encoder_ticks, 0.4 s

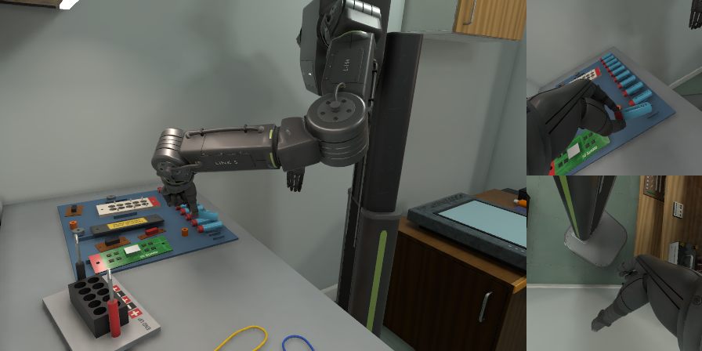R joints -58 10 -3 132 3 -72 -74, 86 -249 864, -5 -60 -80, 10 79 -60, 81, tips 13 -10 103, 18 89 104, 3 90 105, -11 90 102, -24 88 86. L joints 15 54 -30 91 94 -68 -49, 408 270 955, -27 -14 -95, -47 88 1, 6, tips 13 -25 104, 13 -51 105, 5 -37 55, -8 -33 50, -18 -33 45. Torso joints 901. Base. Camera 298 1018 1285, -6 -95 -31, -100 5 3
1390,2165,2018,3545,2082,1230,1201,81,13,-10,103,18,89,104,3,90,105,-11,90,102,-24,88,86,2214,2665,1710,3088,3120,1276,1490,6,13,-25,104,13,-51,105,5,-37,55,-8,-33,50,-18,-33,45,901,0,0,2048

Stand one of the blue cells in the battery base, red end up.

1390,2165,2018,3545,2082,1230,1201,81,13,-10,103,18,89,104,3,90,105,-11,90,102,-24,88,86,2211,2755,1779,3159,3088,1330,1395,0,14,-35,102,15,-42,103,5,-38,53,-8,-34,48,-18,-34,43,901,0,0,2048
